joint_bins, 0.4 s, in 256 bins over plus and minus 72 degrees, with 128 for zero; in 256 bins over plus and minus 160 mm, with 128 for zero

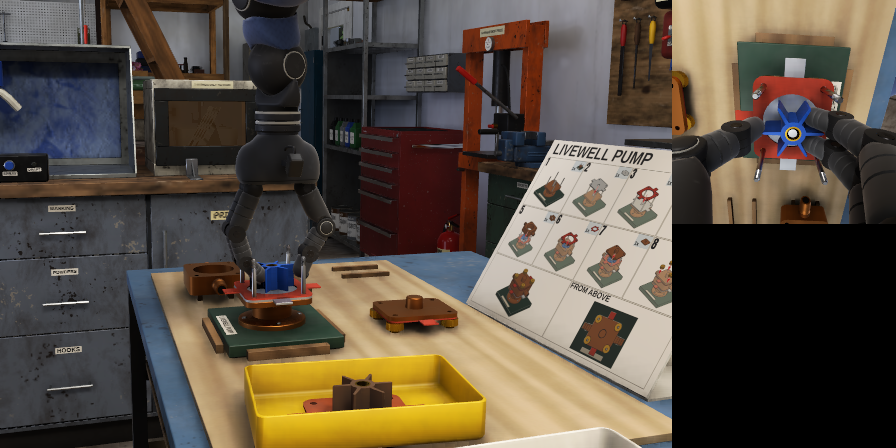R joints 113 18 -111 124 -67 11 25, 575 19 106, 0 0 -100, -98 20 0, 39, tips 0 -32 176, 15 29 178, -15 31 178. Torso joints 656. Base. Camera 152 -927 331, 47 87 -16, 88 -47 1

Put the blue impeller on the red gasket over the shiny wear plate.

128 128 128 128 128 128 128 75 128 121 129 128 133 129 128 134 129 128 128 128 128
